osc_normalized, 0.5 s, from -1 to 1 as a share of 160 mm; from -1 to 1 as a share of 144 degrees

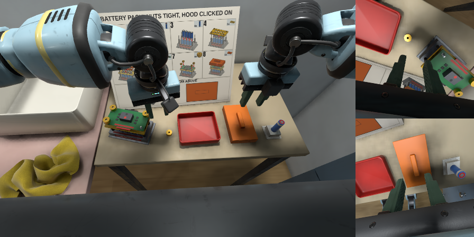R 462 -227 931, 1 0 -100, 1 -100 0, 36. L 448 37 918, 1 0 -100, -20 98 0, 32. Base. Head -3 58. Camera 182 -4 1300, 53 -3 -84, -5 -100 0

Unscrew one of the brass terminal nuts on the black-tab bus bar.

[0.000, 0.000, 0.000, 0.000, 0.000, 0.000, 0.34, 0.088, 0.199, -0.010, 0.004, 0.000, -0.375, 0.42, 0.000, 0.000, 0.000, 0.000, 0.000]
